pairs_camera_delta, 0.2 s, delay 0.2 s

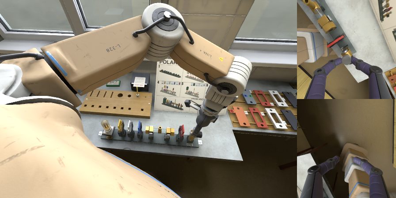R 419 354 275, 0 64 77, -38 71 -59, 35, tips 0 -26 146, 0 25 147. L 208 131 552, 0 64 77, 59 -62 52, 20, tips 0 19 145, 0 -17 146. Base. Head 41 50. Camera 651, 0 -64 -77

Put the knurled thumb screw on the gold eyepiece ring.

R: position x=+0 y=+0 z=+0 rotation rx=-0.1 ry=+0.1 rz=+0.0 grip=+1 thumb thumb_x=+0 thumb_y=+0 thumb_z=+0 index index_x=+0 index_y=+0 index_z=+0 | L: position x=-2 y=+3 z=+3 rotation rx=-0.3 ry=+25.2 rz=+30.1 grip=-16 thumb thumb_x=+0 thumb_y=-13 thumb_z=-6 index index_x=+0 index_y=+20 index_z=-8 | base forward=+0 left=+0 turn_left=+0.0
